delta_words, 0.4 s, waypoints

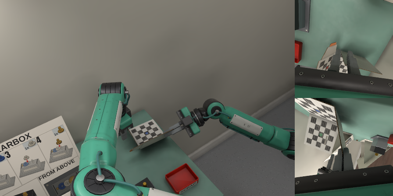R 18 787 628, -90 34 -27, 41 45 -79, 1. L -150 726 585, 0 100 0, -62 0 79, 16. Base. Camera 1681, -5 68 73, 100 8 0

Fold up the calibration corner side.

R left 30 up 12 away 16 tipnear 16 tipright 8 close 1 L left 11 down 7 near 13 cw 18 B500500500
